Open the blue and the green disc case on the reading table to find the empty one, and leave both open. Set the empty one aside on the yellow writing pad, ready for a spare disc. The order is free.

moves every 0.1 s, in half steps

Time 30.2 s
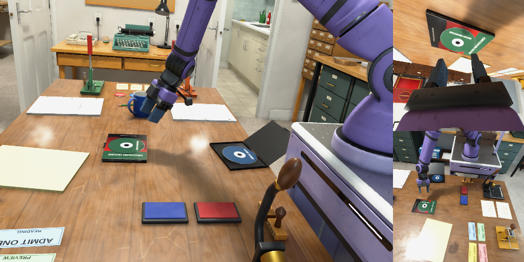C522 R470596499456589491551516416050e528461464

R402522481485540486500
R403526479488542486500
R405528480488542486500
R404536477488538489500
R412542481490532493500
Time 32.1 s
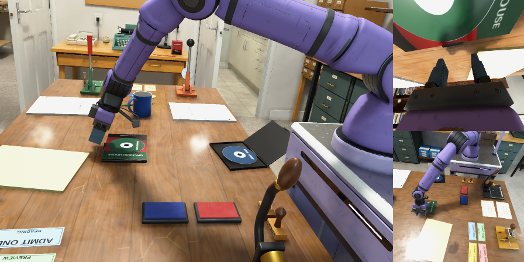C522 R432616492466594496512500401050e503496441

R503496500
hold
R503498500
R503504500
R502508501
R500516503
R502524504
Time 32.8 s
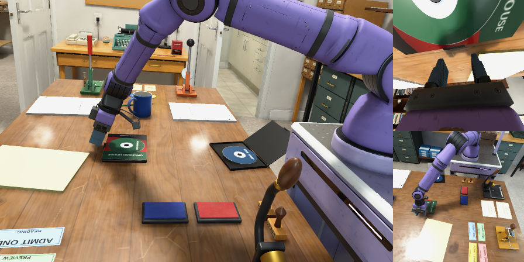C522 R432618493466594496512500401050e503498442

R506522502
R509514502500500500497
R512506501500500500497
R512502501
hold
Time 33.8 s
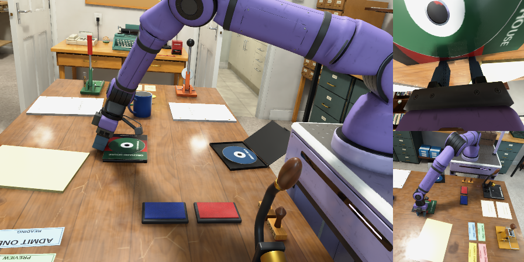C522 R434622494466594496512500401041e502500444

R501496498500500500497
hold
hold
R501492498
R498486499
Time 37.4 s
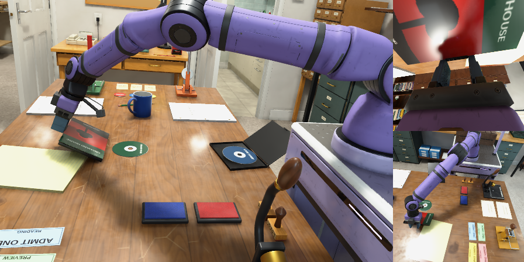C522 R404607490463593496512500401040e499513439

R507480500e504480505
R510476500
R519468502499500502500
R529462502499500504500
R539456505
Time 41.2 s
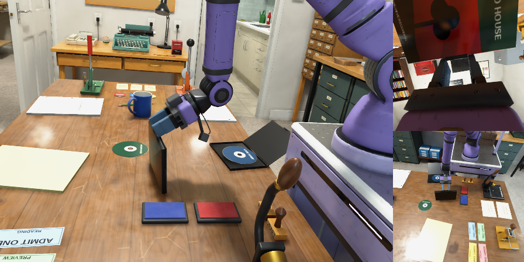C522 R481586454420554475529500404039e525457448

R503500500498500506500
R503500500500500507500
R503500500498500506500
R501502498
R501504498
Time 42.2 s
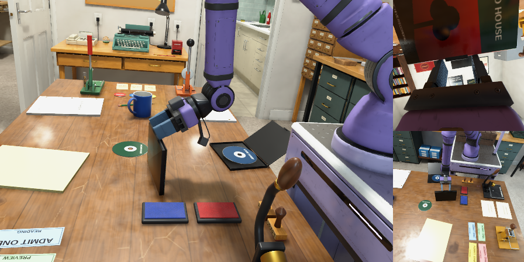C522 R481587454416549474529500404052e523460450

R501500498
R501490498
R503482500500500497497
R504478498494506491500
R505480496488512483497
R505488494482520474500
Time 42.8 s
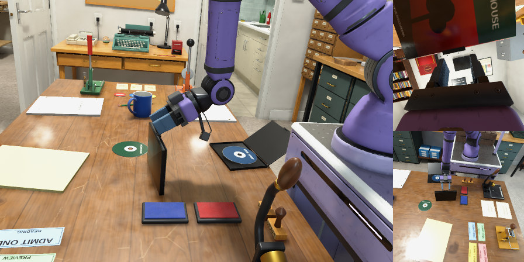C522 R482583454419553475525493403045e527454449

R508494493478526466497
R509496492477530460500
R508496493479532459497
R508498493482534461500
R509500494483536462497
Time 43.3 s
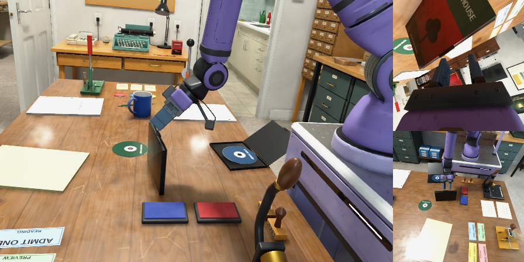C522 R483583452436575484490471405039e535444446

R509504494486538462500
R509504494487538460497
R510506493489540462500
R509506494492542464497
R510506493495542466500
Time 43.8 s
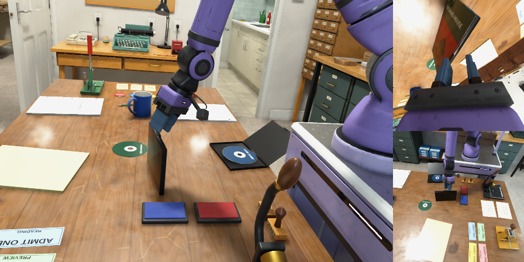C522 R485585451462592493446472421030e540441450

R510506493498544466497
R512506491500544467500
R512506491500546470500
R509504494502542474500e483510489
R508502493503534480500e486510489
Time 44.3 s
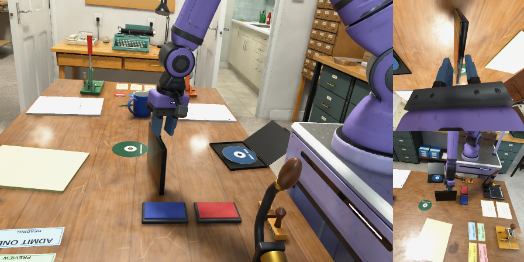C522 R487587449490599503413493451027e538443450

R506500495504522488500e490506487
R504498498503514492500e493504490
hold
R501498498
R501498498500500500500
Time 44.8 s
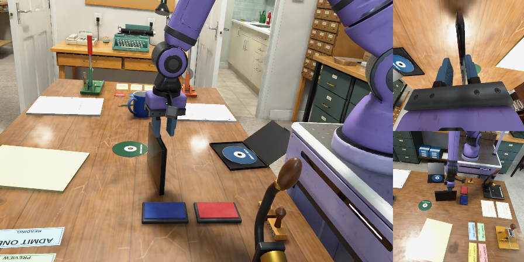C522 R488587449497600506407500462027e536444449

hold
hold
R503500500
R506502499
R507506500
R507510500
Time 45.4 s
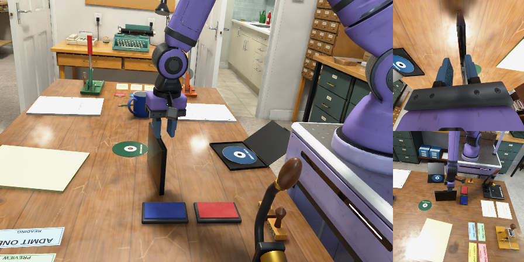C522 R488588449498600506407500462027e536445448

R504510501
R503508500
R503508500
R503508500
R501506498
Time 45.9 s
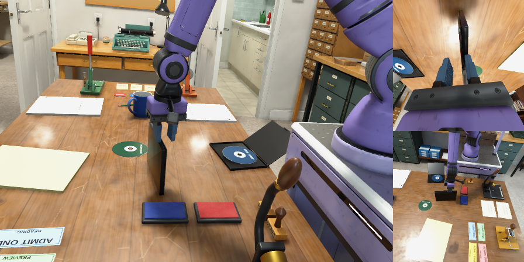C522 R489591449497600505407500462028e534446448

R503506500
hold
R503508500
hold
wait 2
R506506499501504498500
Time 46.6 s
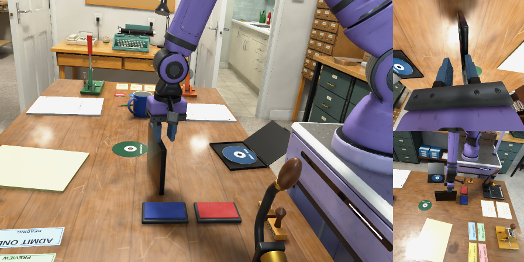C522 R489591449497600505407499462027e534446449

R506506499501508498500
R506506499503510500500
R507506498503514500500
R507506498501518498500
R507506498501522498500
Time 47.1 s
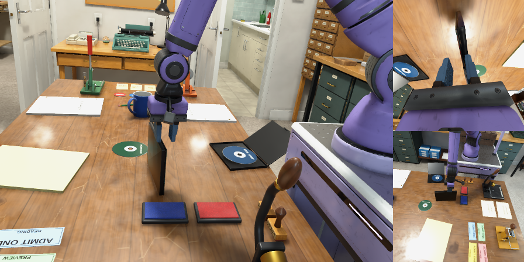C522 R489591449497600505404499471028e534446447

R508506496501526498500
R508506496501526498500
R508506496501526498500
R508506496501526498500
R508506496501526498500
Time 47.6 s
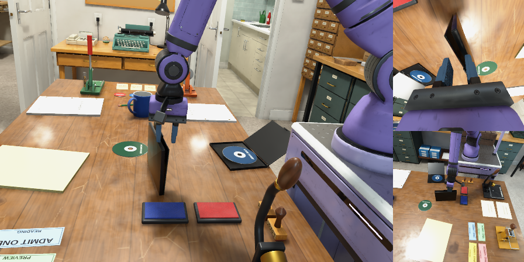C522 R490591448499600505400499494028e533446443

R508506496501526498500
R508506496501524498500
R508506496501522498500
R506506495501520498500
R506506495501518498500
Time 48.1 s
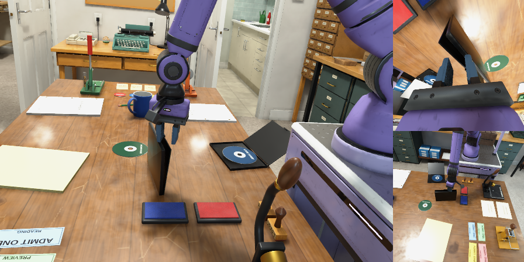C522 R491591447500600505402499518028e533445439

R507506498501514498500
R507506498501508496500
R504506498501506496500
hold
hold
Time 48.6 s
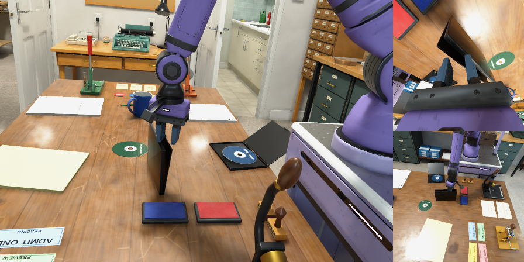C522 R492591447501600506403500526028e532445438

hold
R504502498501498498500
R503498500501496498500
R503496500500494500500e503500510
R502496501499490502497
R502496501499486502500
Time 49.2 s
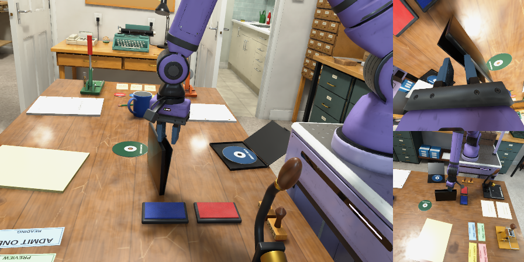C522 R492591447500600505402499520024e533445440

R502496501499484504497
R500498503498480506500
R500498503496476505497
R502498504496472505500
R500498503497468508500
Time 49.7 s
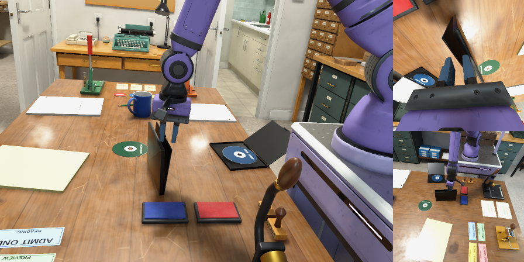C522 R492591448495600502400495497019e535445445

R499498504497470508500
R502500504497474508496
R500500503496476505500
R502498501498480503500
R502498501498484503500
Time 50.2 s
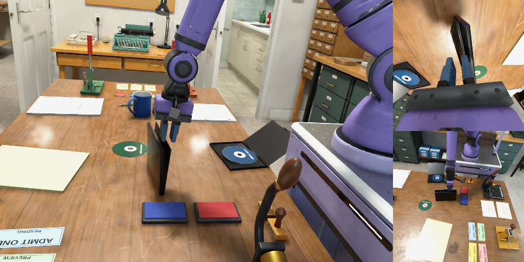C522 R491591449490599498404489475015e537445453

R502500501499488504500
R500506500
R501510498499498502500
R501512498
R501510498
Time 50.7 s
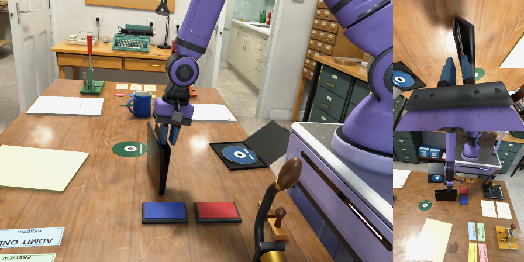C522 R491593449488599496405488471015e536447455

hold
hold
R500498500500500500484
hold
R503498500
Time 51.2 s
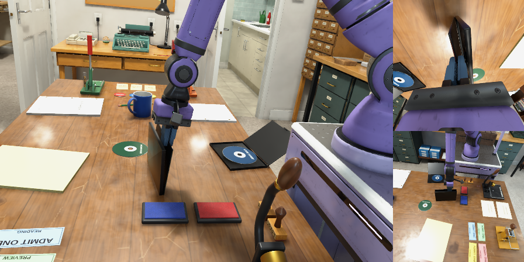C522 R491594449488599496405488471003e535448455

hold
hold
R500496497501500498500
R495496496502500494500
R491494496503500490500
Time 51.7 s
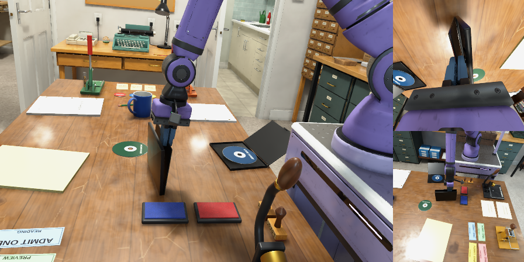C522 R490594449490599497405490471003e535448454

R486492495504500488500e493506500
R482490494506500482500
R478488493507500478500
R473488489509500474500
R470490487509500472500
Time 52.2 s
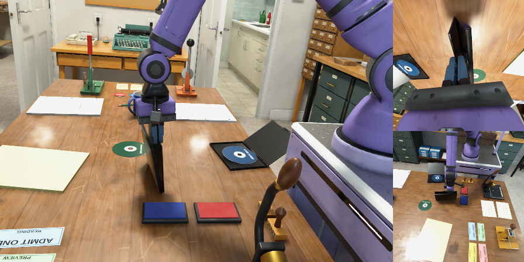C522 R484592447512599503405512471003e531451452

R470496487510500470500
R468500489510500470500
R468504489510498470500
R471508488509500469500e455556483
R476510489509500472500e457558485
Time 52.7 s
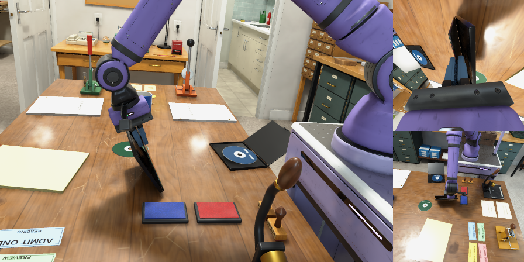C522 R475593444540591512413541473003e520463446

R478510493508500476500
R483508492507500480500
R486506495507500485500
R492504497503500490500
R497502498502500494500
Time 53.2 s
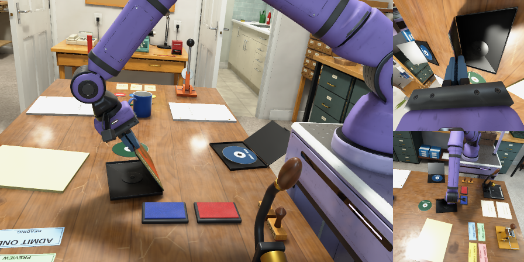C522 R471596443553583516420555476003e512474443

R498500499
hold
hold
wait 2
R504496501499500502500
R507494500498500503500
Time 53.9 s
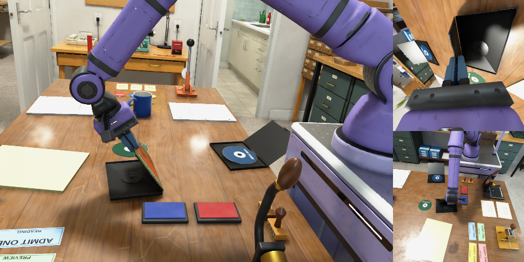C522 R471596443553584516420555475003e512475442

R510492503497500508500
R513490502498500513500
R519486505495500519500
R524486505493500522500
R528484509492500527500
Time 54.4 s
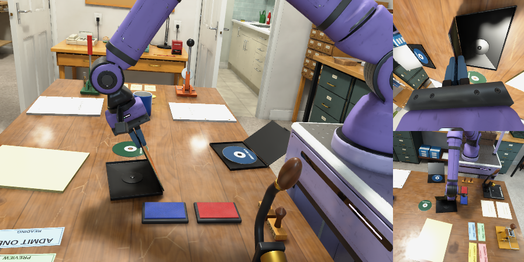C522 R475593444538592512412540473003e518465445

R533486510491500528500
R536486509490500533500e548446529
R536488512490500533500
R537492511490500533500
R537494511490500533500
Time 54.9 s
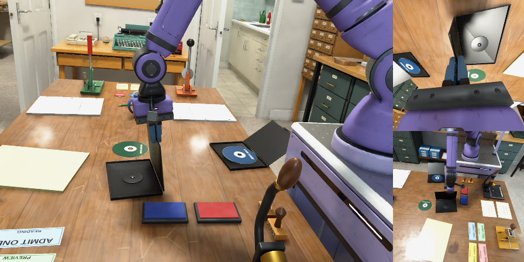C522 R485591447509600503405509470003e530452452

R537496511490500533500
R537500511490500533500
R537502511490500533500
R537504511490500533500
R537506511490500533500
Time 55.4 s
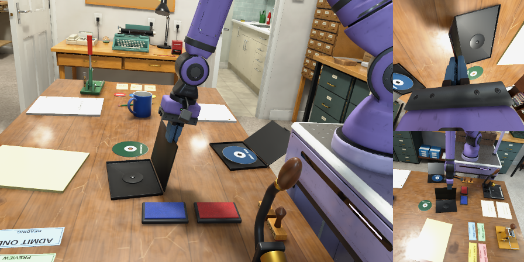C522 R494592450477597493407476471003e539445456

R534508508489500532500
R534512511490500533500
R534514511490500533500
R533516510490500533500e486532535
R531518509491500531500
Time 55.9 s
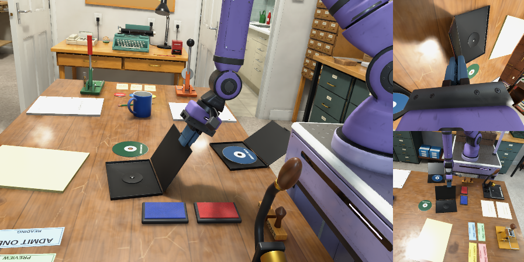C522 R503596453449585484419447475003e539449464

R531520509490500533500
R530518510490500533500
R527514508490500533500
R524508505490500533500
R518502503490502533500
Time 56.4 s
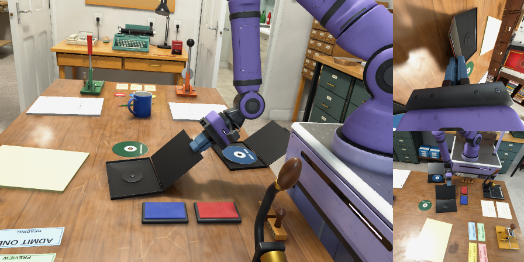C522 R510600455426563477439423481003e537464482

R504496501490504533500
R471496495491506528500
R437496490494510521500
R418494483498514513500
R409490481500514507500e465496456
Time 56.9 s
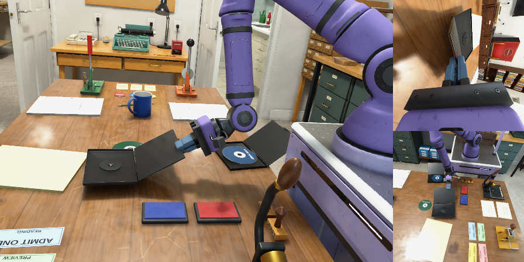C522 R496600453413546482454411491003e534475488

R406490481500514503500
R405490480500514500500
R405492480500514500500
R403494482500514500500
R403496482500512500500
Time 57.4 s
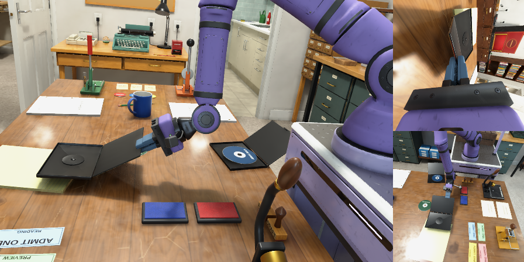C522 R469599448412547493453412497003e525474475

R406498481500512503500
R408500483500512503500
R409504484500512500500
R421506488501508498500
R432508491500504497500e476518469
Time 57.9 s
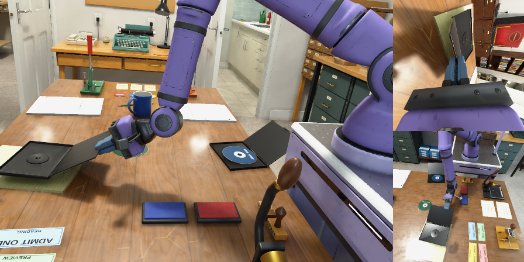C522 R445600445412547502453412501003e518478465

R455516496500502497500
R474522498501502496500
R490518500
R497510500500500497500
hold
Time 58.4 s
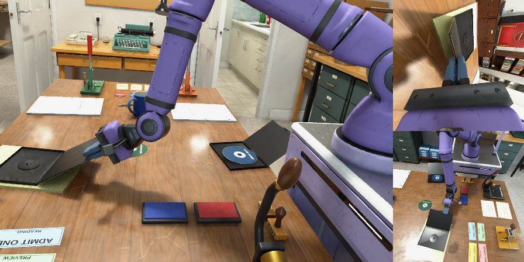C522 R439605444414551503450414502003e514482462

R503500500501500498525
hold
hold
hold
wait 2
R511492498
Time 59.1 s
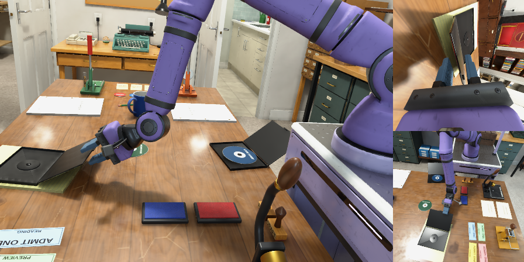C522 R439605444414551503449414501028e514482461

R520486497
R530474497498500499500
R536462499499500494507
R533440500501500486500
R528424496500500477512
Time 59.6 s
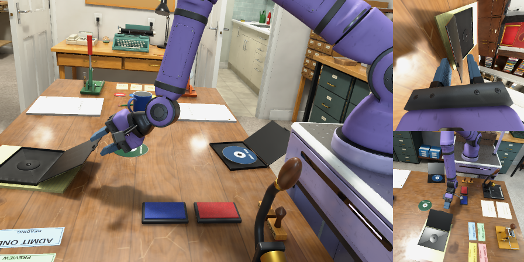C522 R447595444418557503443418502042e519471461

R528408496499500472500
R528404499500500470505
R526412499499500472500
R522430497497500478500
R515450497499500484500
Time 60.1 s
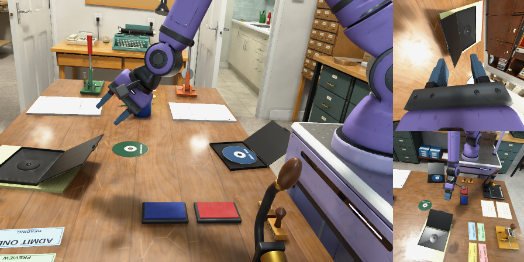C522 R453573444434575502425434503048e536446451

R510466497500500490500
hold
R502494501500500500503
hold
hold
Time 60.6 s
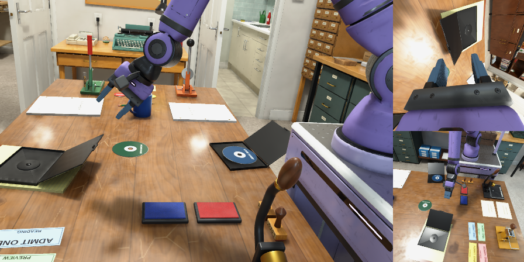C522 R454571444436577502423436502051e539442448

R503498500
hold
hold
hold
hold
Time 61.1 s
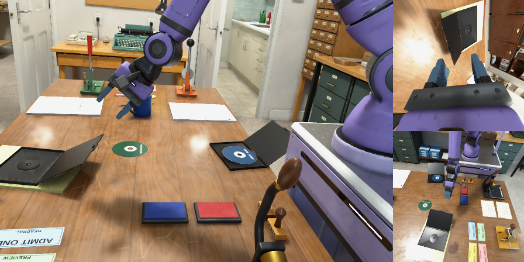C522 R454571444436577502423436502051e539442448

hold
hold
hold
hold
hold
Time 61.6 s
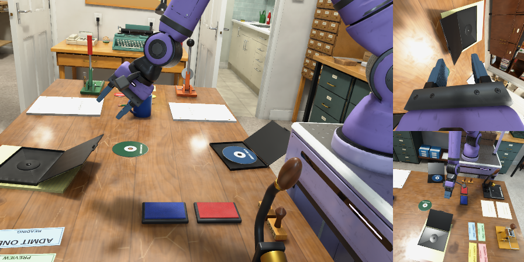C522 R454571444436577502423436502051e539442448

done
